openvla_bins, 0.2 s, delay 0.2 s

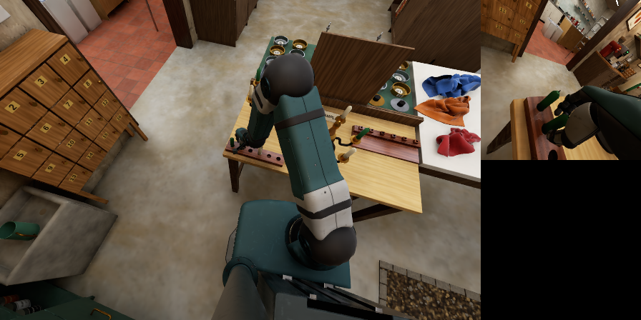R 6 -82 944, 0 44 90, -35 -84 41, 28, tips 15 25 125, 24 69 125, 7 69 125. Base. Camera 886, 0 -43 -90

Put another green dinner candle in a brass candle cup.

128 128 128 128 128 128 1 128 131 128 128 124 128 128 124 128 128 128 128
